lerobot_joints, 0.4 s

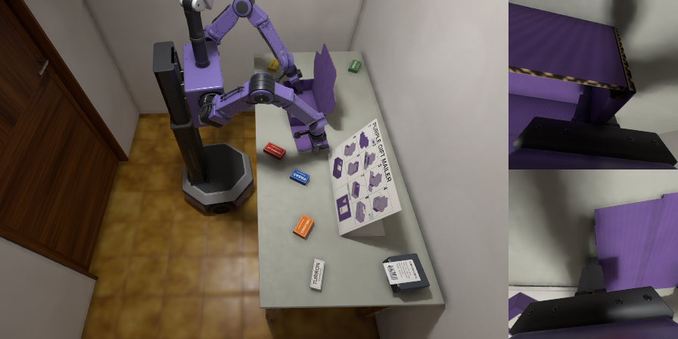R joints 141 18 -1 99 -11 -40 12, 535 -340 14, 13 -2 -99, -4 100 -2, 0. L joints 140 -3 22 105 -57 -24 77, 558 94 25, 44 -2 -90, 4 100 0, 13. Torso joints 619. Base. Camera 113 -1143 1193, 7 53 -85, 99 -16 -1
{"right_j1.pos": 141.1, "right_j2.pos": 17.6, "right_j3.pos": -1.5, "right_j4.pos": 99.3, "right_j5.pos": -11.0, "right_j6.pos": -40.2, "right_j7.pos": 11.8, "right_grip.pos": 0, "left_j1.pos": 139.9, "left_j2.pos": -2.6, "left_j3.pos": 22.4, "left_j4.pos": 105.3, "left_j5.pos": -56.7, "left_j6.pos": -23.9, "left_j7.pos": 76.9, "left_grip.pos": 14, "t1.pos": 618.6, "forward.pos": 0.0, "left.pos": 0.0, "turn_left.pos": 0.0}

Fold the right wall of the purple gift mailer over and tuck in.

{"right_j1.pos": 146.8, "right_j2.pos": 17.7, "right_j3.pos": -5.0, "right_j4.pos": 110.0, "right_j5.pos": -15.0, "right_j6.pos": -19.8, "right_j7.pos": 11.7, "right_grip.pos": 0, "left_j1.pos": 139.6, "left_j2.pos": -4.1, "left_j3.pos": 21.3, "left_j4.pos": 105.1, "left_j5.pos": -58.0, "left_j6.pos": -21.9, "left_j7.pos": 78.1, "left_grip.pos": 9, "t1.pos": 618.0, "forward.pos": 0.0, "left.pos": 0.0, "turn_left.pos": 0.0}
